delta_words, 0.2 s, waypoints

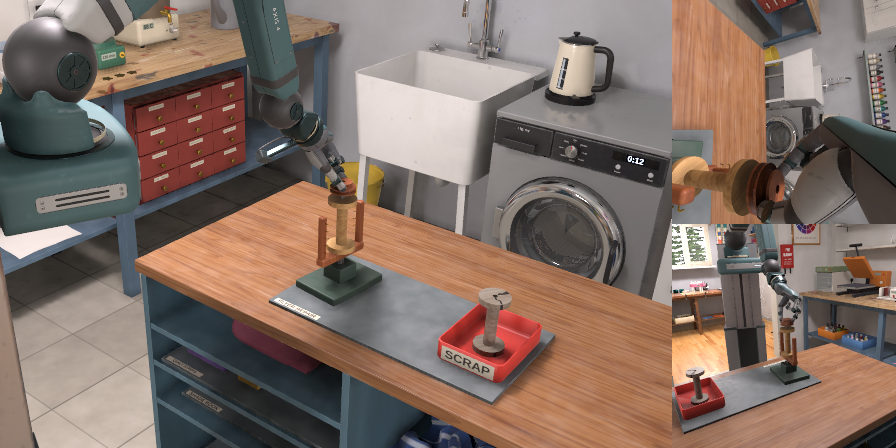R 29 623 1443, 56 83 -4, 7 0 100, 20, tips 15 22 124, 16 69 125, 6 45 63. Camera 867, 1 45 89, 100 -3 0

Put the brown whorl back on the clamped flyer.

R down 3 tipaway 0 close 15t503521495i503480494m500500500
